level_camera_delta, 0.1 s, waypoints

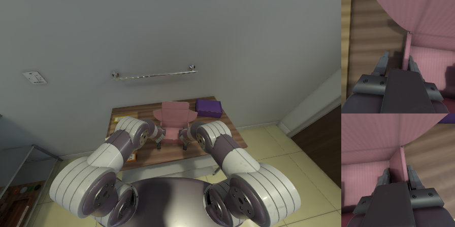R 116 722 474, 14 75 65, 99 -15 -3, 50. L -90 722 478, -9 76 64, 99 15 -4, 51. Base. Head 0 48. Camera 754, 0 74 67, 100 0 0

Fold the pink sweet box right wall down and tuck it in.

R500508500501501500500 L498508500502500501499 B500500500 E503500
